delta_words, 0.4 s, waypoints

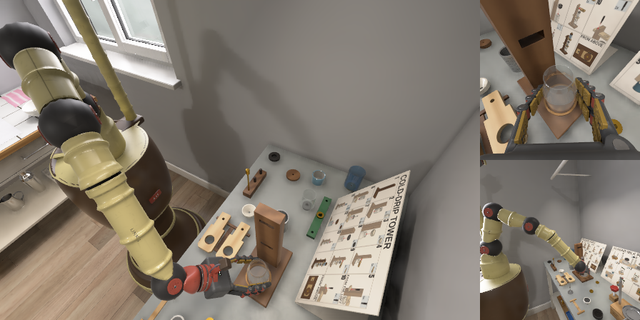R -11 772 240, 75 62 23, 29 0 -96, 67. Base. Camera 838, -6 74 68, 100 8 0

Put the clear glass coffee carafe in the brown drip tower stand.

R down 7 tipaway 0 close 10 B500500500
